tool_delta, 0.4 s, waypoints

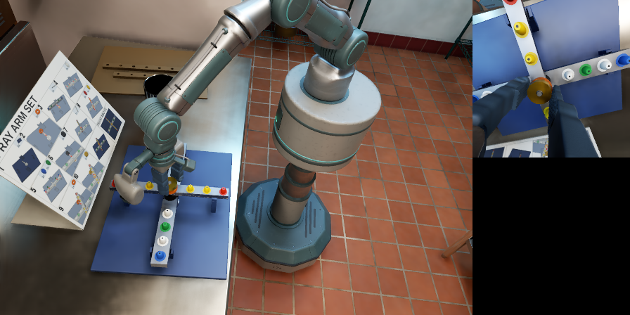R -115 774 531, 0 100 0, -56 0 -83, 39. Base. Camera 1777, 7 76 64, 100 -10 0

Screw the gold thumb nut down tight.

R499498501500500501515 B500500500
